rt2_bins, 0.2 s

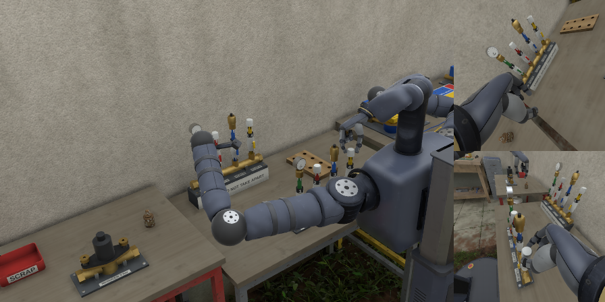R 391 -121 220, -41 31 -85, 57 82 2, 14, tips 15 26 124, 15 66 126, 7 45 62, -11 42 56, -22 42 51. L 501 392 254, 0 0 -100, -87 50 0, 17, tips 15 -24 124, 15 -69 125, 6 -43 74, -10 -40 66, -21 -39 60. Base. Camera -756 1034 1173, 75 -42 -50, -53 -85 -8

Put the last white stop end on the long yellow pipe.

0 128 128 145 128 128 128 205 128 125 128 128 131 128 128 128 128 128 128 128 128 128 128 128 128 128 128 128 128 210 128 128 128 128 128 128 128 128 128 128 128 128 128 128 128 128 128 128
